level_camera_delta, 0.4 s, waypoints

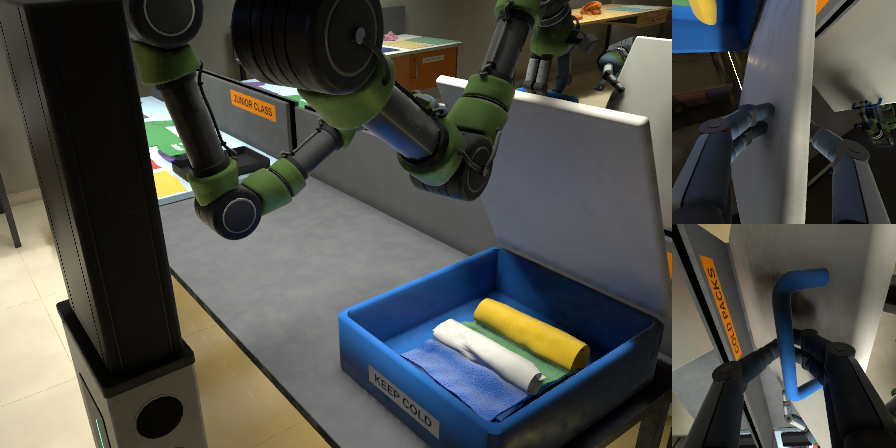R 372 284 1091, 0 100 0, -83 0 -56, 0, tips 0 -6 144, 12 8 146, -12 8 146. L 266 381 1242, 89 38 -27, 42 -40 82, 23, tips 0 18 145, 12 -19 147, -12 -25 147. Base. Camera 1644, -2 42 91, 100 4 0

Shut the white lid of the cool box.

R500500500t500520489i500483492m500483492 L500500501500500500501t500501500i500498500m500499500 B500500500
